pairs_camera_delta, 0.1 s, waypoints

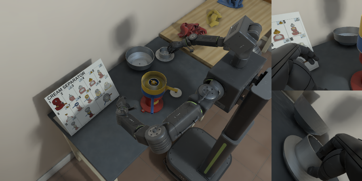R 274 -301 1859, -46 49 74, -88 -15 -45, 5, tips 13 27 105, 18 47 107, 3 43 105, -11 53 102, -23 61 92. L -45 77 1414, 39 11 91, 58 74 -34, 64, tips 13 -1 104, 19 -78 105, 5 -78 105, -8 -34 56, -18 -32 50. Base. Camera 2117, 0 -60 -80

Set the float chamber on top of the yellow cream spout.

R: position x=+0 y=+0 z=+0 rotation rx=-0.1 ry=-0.4 rz=-0.3 grip=-5 thumb thumb_x=+2 thumb_y=+21 thumb_z=-9 index index_x=-1 index_y=-15 index_z=-6 middle middle_x=+0 middle_y=-2 middle_z=-3 ring ring_x=+0 ring_y=-4 ring_z=-1 little little_x=+0 little_y=+0 little_z=+0 | L: position x=+0 y=+0 z=+0 rotation rx=-0.1 ry=+0.6 rz=+0.2 grip=-1 thumb thumb_x=-1 thumb_y=+0 thumb_z=+0 index index_x=+0 index_y=+0 index_z=+0 middle middle_x=+0 middle_y=+0 middle_z=+0 ring ring_x=+0 ring_y=+0 ring_z=+0 little little_x=+0 little_y=+0 little_z=+0 | base forward=+0 left=-1 turn_left=+0.0
